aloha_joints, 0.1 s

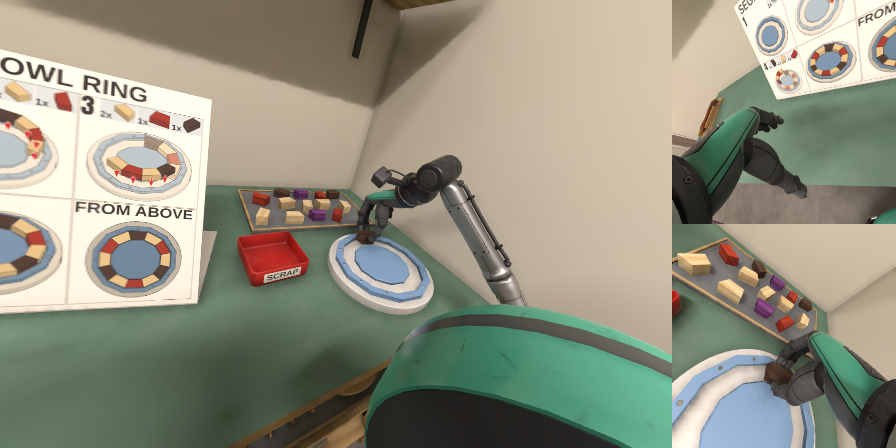R joints -23 57 75 124 65 -94 26, 382 -535 53, 0 0 -100, 87 -49 0, 25, tips 15 26 124, 24 66 125, 6 66 125, -10 42 56, -22 42 51. L joints 94 50 -40 137 72 -115 69, 433 148 124, 0 0 -100, -100 0 0, 96, tips 15 12 123, 21 -106 124, 4 -106 125, -13 -107 122, -28 -104 102. Torso joints 111. Base. Head -52 18. Camera 200 -74 314, 45 -75 -48, -75 -61 25
[1.638, 0.873, -0.696, 2.391, 1.258, -2.015, 1.202, 1.00, 0.015, 0.012, 0.123, 0.021, -0.106, 0.124, 0.004, -0.106, 0.125, -0.013, -0.107, 0.122, -0.028, -0.104, 0.102, -0.395, 1.003, 1.310, 2.172, 1.132, -1.642, 0.446, 0.26, 0.015, 0.026, 0.124, 0.024, 0.066, 0.125, 0.006, 0.066, 0.125, -0.010, 0.042, 0.056, -0.022, 0.042, 0.051, 0.111, 0.000, 0.000, 0.000, -0.913, 0.316]

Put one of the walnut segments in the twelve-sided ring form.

[1.638, 0.873, -0.697, 2.390, 1.257, -2.015, 1.202, 1.00, 0.015, 0.012, 0.123, 0.021, -0.106, 0.124, 0.004, -0.106, 0.125, -0.013, -0.107, 0.122, -0.028, -0.104, 0.102, -0.397, 1.090, 1.340, 2.127, 1.212, -1.648, 0.417, 0.35, 0.015, 0.021, 0.124, 0.024, 0.072, 0.125, 0.006, 0.072, 0.125, -0.010, 0.042, 0.057, -0.021, 0.041, 0.052, 0.111, 0.000, 0.000, 0.000, -0.913, 0.316]
